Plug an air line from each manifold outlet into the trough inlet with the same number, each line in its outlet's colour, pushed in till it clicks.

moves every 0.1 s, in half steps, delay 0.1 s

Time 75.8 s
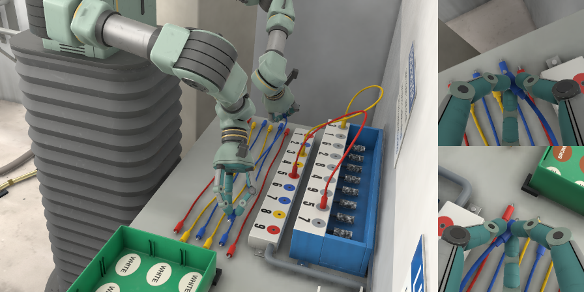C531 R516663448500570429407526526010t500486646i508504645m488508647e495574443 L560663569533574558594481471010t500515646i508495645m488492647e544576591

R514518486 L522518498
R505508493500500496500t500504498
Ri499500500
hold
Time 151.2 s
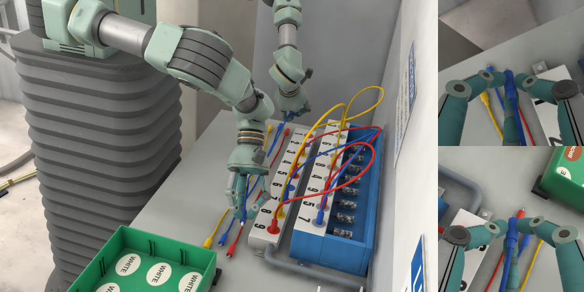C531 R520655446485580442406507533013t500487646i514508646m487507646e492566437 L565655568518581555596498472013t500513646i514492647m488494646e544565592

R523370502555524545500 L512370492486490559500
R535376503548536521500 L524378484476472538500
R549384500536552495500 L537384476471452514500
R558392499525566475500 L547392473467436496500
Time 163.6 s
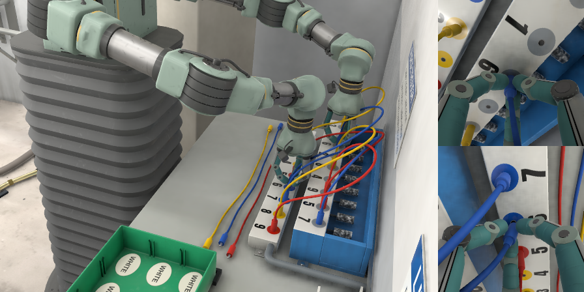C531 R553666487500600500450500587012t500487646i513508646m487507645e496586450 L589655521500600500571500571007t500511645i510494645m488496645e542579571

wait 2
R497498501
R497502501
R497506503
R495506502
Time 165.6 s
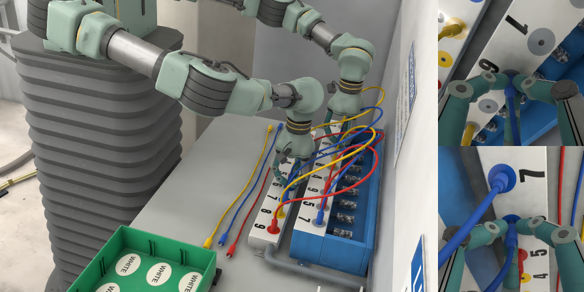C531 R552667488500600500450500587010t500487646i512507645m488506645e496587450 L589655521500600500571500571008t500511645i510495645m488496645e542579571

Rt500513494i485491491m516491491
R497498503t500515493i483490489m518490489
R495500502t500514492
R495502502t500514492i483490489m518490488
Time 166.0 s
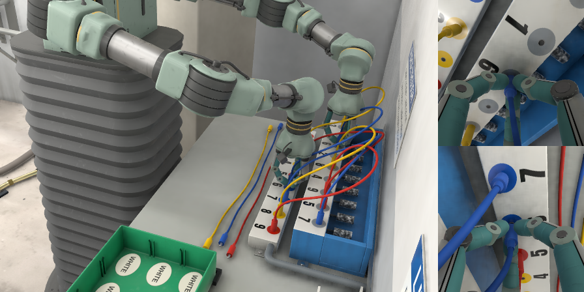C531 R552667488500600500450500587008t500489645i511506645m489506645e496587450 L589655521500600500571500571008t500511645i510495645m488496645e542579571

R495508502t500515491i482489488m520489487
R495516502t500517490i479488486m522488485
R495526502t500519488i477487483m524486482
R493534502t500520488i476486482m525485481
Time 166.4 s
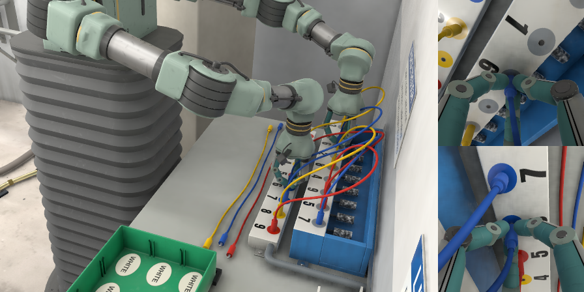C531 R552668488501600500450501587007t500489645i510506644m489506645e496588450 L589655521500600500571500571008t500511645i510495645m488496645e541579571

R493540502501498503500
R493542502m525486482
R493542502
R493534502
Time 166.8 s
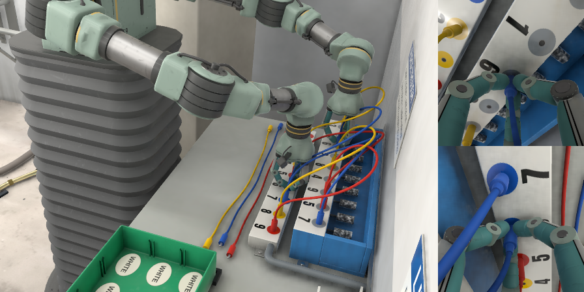C531 R553670488501600500450500586007t500490644i510506643m489506644e496589451 L589655521501600500571499571008t500511645i510495645m488496645e541579571

R490524503
R490514503
R490504503
R493498502
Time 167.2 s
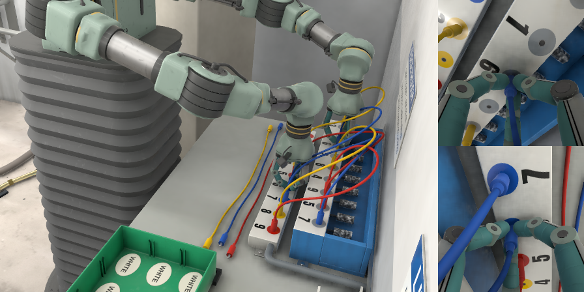C531 R552670488500600500449500586007t500489645i510506643m489506644e496589451 L589655521500600500571500571008t500511645i510495645m488496645e541579571

R493498502
hold
hold
Rt500513493i485492491m516491490
Rt500502499i497499499m503498499
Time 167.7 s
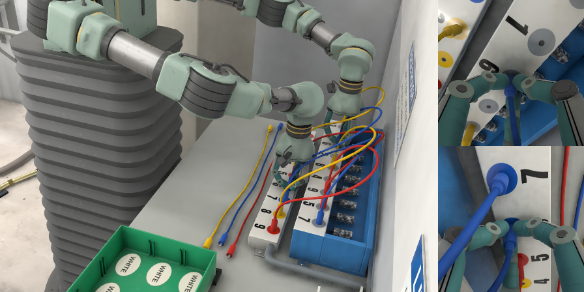C531 R552670488500600500449500586007t500489645i510505644m489506645e496589451 L589655521500600500571500571007t500511645i510495645m488496645e542579571

Rt500499500i501500500m500501500
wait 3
R496498500m502499499
R496494500t500502499i499500499
R495488502i498500499
R495478502
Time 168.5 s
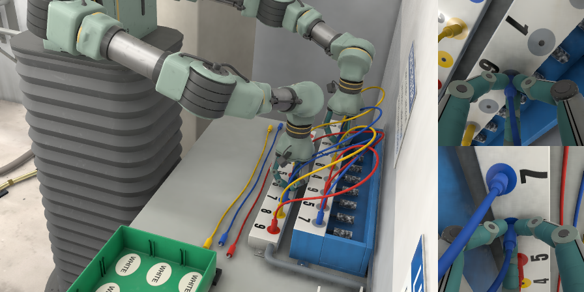C531 R552669488500600500449500586011t500486646i512506644m487507645e496588451 L589655521500600500571500571007t500511645i510495645m488496645e542579572

R495470502m503499499
R496466500t500503499
R496466500t500504499i499499500
R497470501t500504498m503498498
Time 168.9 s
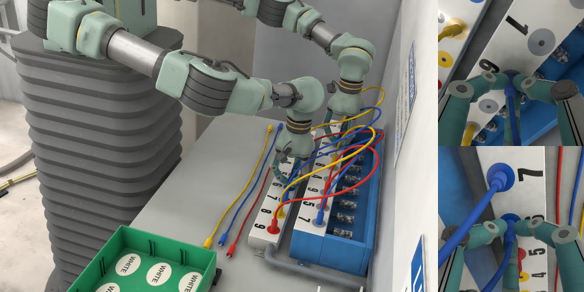C531 R552665488499600500449500586011t500486646i511506644m487507645e496585449 L589655521500600500571500571007t500511645i510495645m488496645e542579572

R497478501t500504498m504498498
Ri499499500m502498499
Ri499499500m500499500
R496496500t500501500m499500501
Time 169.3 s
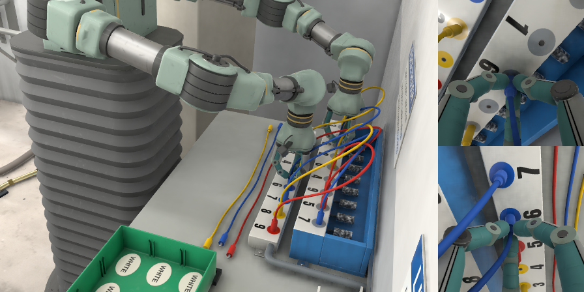C531 R552662488499600500449499586006t500489645i510505644m490505644e496584449 L589655521500600500571500571007t500511645i510495645m488496645e542579572

Rt500496502i501501503m500500503
Ri501501503
Ri500500502m502499501
Ri497498501m505498500
Ri496498500m505498499
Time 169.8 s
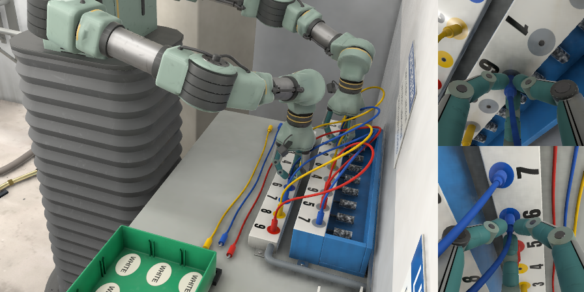C531 R552662488499600500449499586009t500486646i510506646m489505647e496584449 L589655521500600500571500571007t500511645i510495645m488496645e542579572

Ri495498500m501500499
Ri495497499
Rt500503499i495497497m506497497
Rt500507497i491495494m511494495
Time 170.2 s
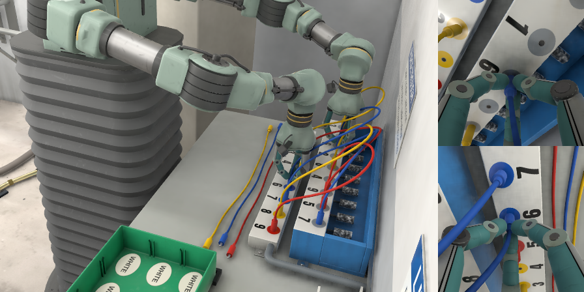C531 R552662488499600500449499586006t500486646i507504647m491505647e496584449 L589655521500600500571500571008t500511645i510495645m488496645e542579571

Rt500506498i493497496m510495496
Rt500506497i492496495m510494495
Rt500507497i490495494m512494494
Rt500508496i489494493m513493493
Rt500509496m513493492
R497498501i488494493m514492492
R497504501i488494492
R497512501t500509495m514492491
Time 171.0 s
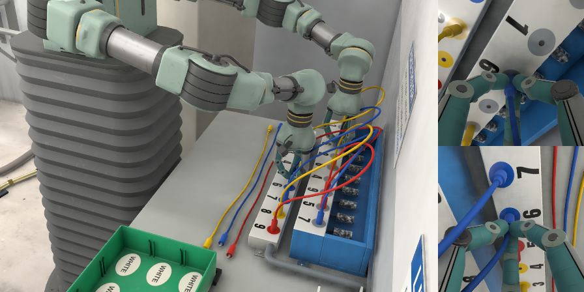C531 R552662488500600500449499586002t500488646i506503646m493504647e496584449 L589655521500600500571500571008t500511645i510495645m488496645e542579571

R496520500t500510495i487493491m515491490
R496528499t500511494i485492490m517490489
R494536498t500512494
R494538498
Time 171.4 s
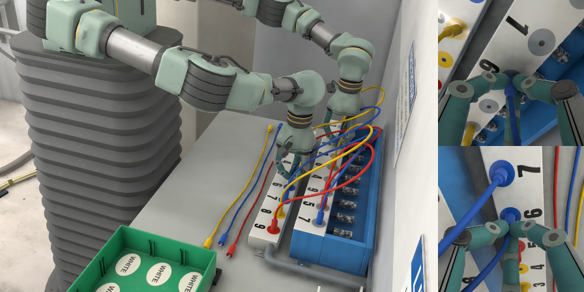C531 R552663489500600501449500586002t500488645i506503646m493504646e496585449 L589655521500600500571500571008t500511645i510495645m488496645e541579571

R494540498i484491490
R495536496
R495526496
R495516496 Lt499481488i476514481
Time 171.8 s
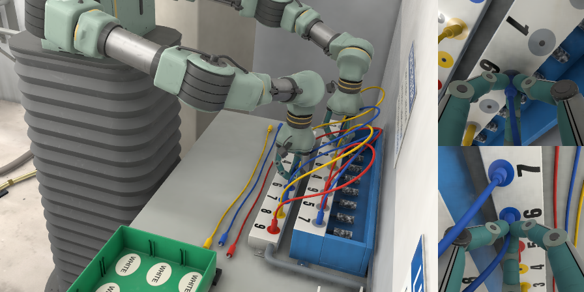C531 R552663489500600501449499586001t500489645i506503646m493504646e496585450 L589655521501600500571499571008t500511645i510495645m488496645e541579570

R495508496 Lt499481488m528512479
R495502496 Lt499481488
R494500498 Lt499481488
Lt499481489
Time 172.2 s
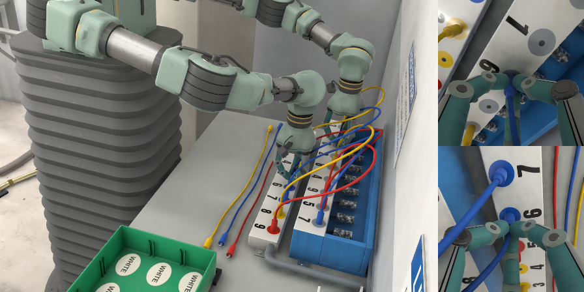C531 R552663489500600501449499586002t500489645i506503646m493505646e496584449 L589655521500600500571500571007t500511645i510495645m489496645e541579571

Lt499481489
Lt499481489i475515481
Lt499481489
Rt500510495i486492490m516490490 Lt499488494i484510490m518508489
Rt500504497i494497495m507495494 L495496502t500498499i497502499m503502499
Rt500496500i506503499m496502499 Lt500501500i501499500m499499500
Rt500492501i511507501m490505500 Lt500502500i502499500m498499500
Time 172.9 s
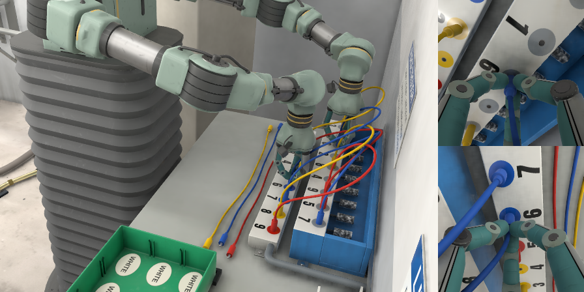C531 R552663489500600500449499586002t500488645i506503646m493505646e496584449 L589655521500600500571500571010t500512645i511494646m487496645e541579571

Rt500492502i512507502m489506501 Lt500503499i503499499m498499499
Rm491505501 Li502499499
Ri503502500m496502500 Lt500502500m498499500
Rm499500500 Lm499499500
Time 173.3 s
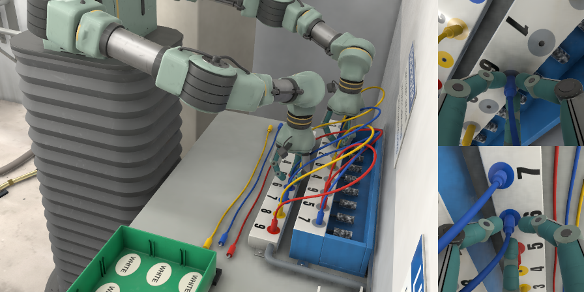C531 R552664488499600500449500586024t500480647i518510647m482510646e496585449 L589655521500600501570500571015t500515645i514493645m485494645e541579571

Lt500501501i502499501
R498494499t500501499 L495494502t500502501i502498501m499498501
R498486499 L495486502t500503501i502498501m499497501
R498466499 L496466500t500503501i502498501
R496442500 L496442500m499498501
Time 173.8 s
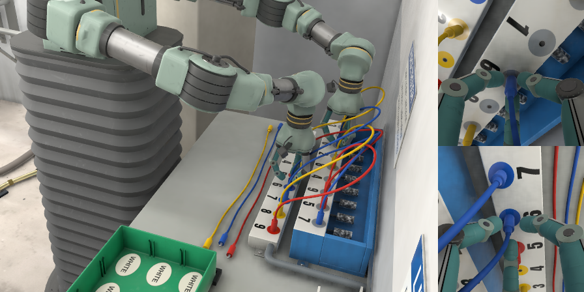C531 R552663488499600500449499586024t500480646i517510646m482510646e496584449 L589654521500600501571500571020t500518646i516491646m484492646e542578572

R496412500 L496410500
R496386500 L495386502t500501500
R496358500 L493360502
R488344502 L487348506
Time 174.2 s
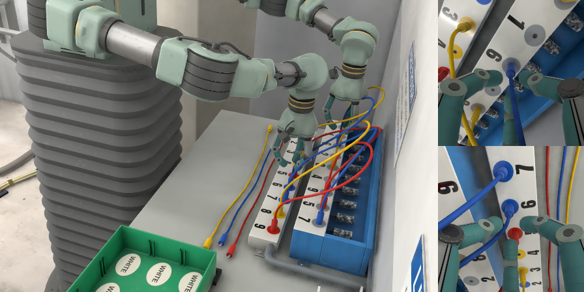C531 R552648488500600500449500586024t500480646i517510646m482510646e497572445 L589639521500600501570500571023t500520646i517490647m483491646e543567575

R473344502 L474346511
R453366499499496502500 L453366527502506501500
R430406492496488505500 L419406548505518504500
R416450484494474509500 L392450567510534506500
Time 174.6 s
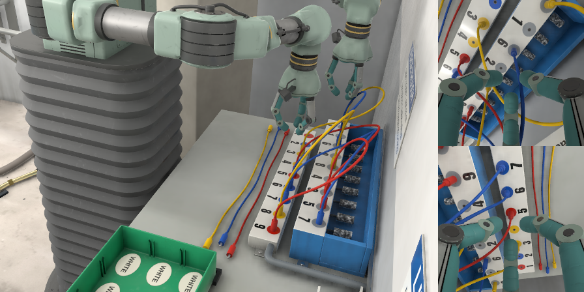C531 R547623488500600500448500586024t500480646i517510646m482510646e494556441 L585615524500600501572499570023t500520646i517490647m483491646e543551584

R413490475490462513500 L371490583515548510500
R419516466489454517500 L367516587519560512500e495494584
R423530461488450521500 L366530589521566512500
R424538453488448521500 L380542588523570513500
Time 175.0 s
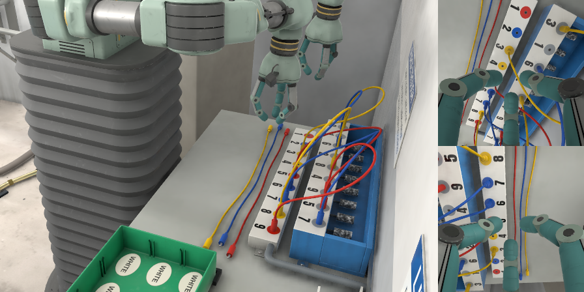C531 R533621484493600494431500572024t500480646i517510646m482510646e489553435 L564612538497599510588498547023t500520646i517490647m483491646e542548600

R425548440486444520500 L408560586524574516500
R422562424485440522500 L439580584526580517500
R423574412485436522500 L464594580526582517500
R423580405484436524500 L477602579526584517500
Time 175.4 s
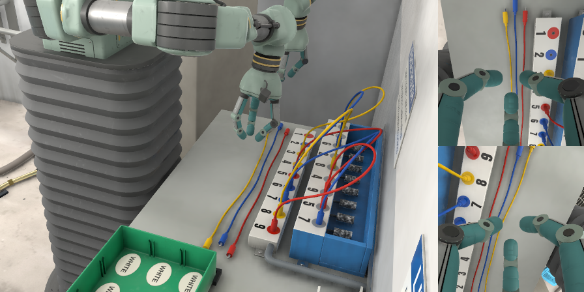C531 R520630473485597481411495545024t500480646i517510646m482510646e486553430 L549623553497597525600502504023t500520646i517490647m483491646e542550606

R422582403484436524500 L482606579526584515500
R421582405482436523500 L484606580526584515500
R423584407483438521500 L483604577525582514500
R427586418486444518500 L484604573521572512500
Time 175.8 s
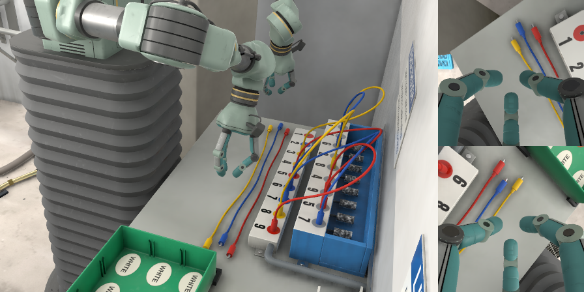C531 R507644455482592466402484509024t500480646i517510646m482510646e481557425 L546642567505591540589514456023t500520646i517490647m483491646e543556606

R439590435490460513500 L484604562516552508500
R453588456494476509500 L485598548509532506500
R467576474 L489580534
R479556488 L492556520502506501500
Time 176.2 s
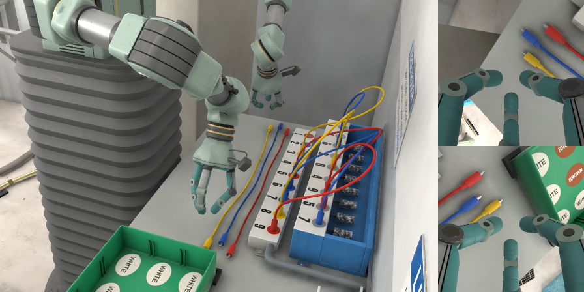C531 R497660444484589457404476488024t500480646i517510646m482510646e479565422 L544659577513588545571524434023t500520646i517490647m483491646e543565606

R489530496 L496530511
R494512500
hold
hold
